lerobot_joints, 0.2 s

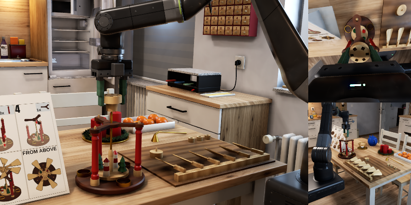R joints -49 44 58 0 78 50, 506 418 250, -1 0 -100, -1 -100 0, 57. Torso joints 425. Base. Camera -440 918 449, 81 -56 -18, -56 -83 3
{"j1.pos": -49.1, "j2.pos": 44.3, "j3.pos": 57.6, "j4.pos": 0.4, "j5.pos": 78.1, "j6.pos": 49.9, "grip.pos": 52, "t1.pos": 425.3, "forward.pos": 0.0, "left.pos": 0.0, "turn_left.pos": 0.0}

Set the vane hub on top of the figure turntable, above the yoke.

{"j1.pos": -49.2, "j2.pos": 44.8, "j3.pos": 58.4, "j4.pos": 0.4, "j5.pos": 76.8, "j6.pos": 49.9, "grip.pos": 46, "t1.pos": 425.3, "forward.pos": -0.1, "left.pos": 0.1, "turn_left.pos": 0.0}
